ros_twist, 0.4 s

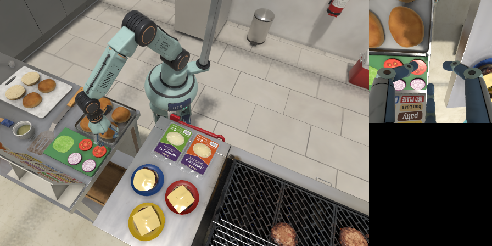R 269 -442 111, 8 5 -100, 94 32 9, 58, tips 0 -37 147, 32 19 147, -32 18 147. Base. Camera 901 -339 1121, -49 23 -84, 35 93 5

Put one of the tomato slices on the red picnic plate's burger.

twist: {linear: {x: 0.017, y: -0.089, z: -0.020}, angular: {x: 0.00, y: -0.07, z: 0.73}}
gripper: {position: 0.058}
thumb: {thumb_x: 0.000, thumb_y: 0.000, thumb_z: 0.000}
index: {index_x: 0.000, index_y: 0.000, index_z: 0.000}
middle: {middle_x: 0.000, middle_y: 0.000, middle_z: 0.000}
cmd_vel: {linear: {x: 0.000, y: 0.000}, angular: {z: 0.000}}
